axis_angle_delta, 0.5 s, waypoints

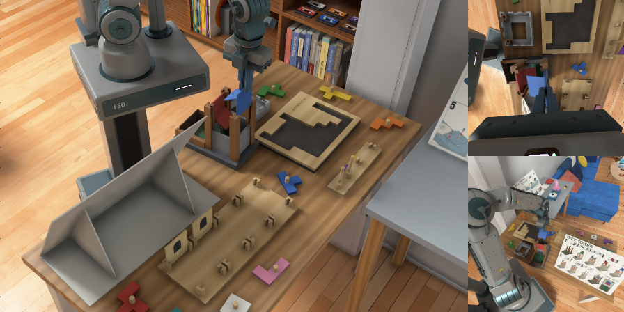R 428 201 246, 0 -3 -100, 86 51 -2, 4. Base. Camera 1383 -311 1079, -63 32 -71, 44 90 1

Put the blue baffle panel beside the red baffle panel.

position: 0.1 -0.2 -4.7; rotation: 0.76 0.64 0.04 1.6; gripper: 0.0
base: 0.0 0.0 0.0
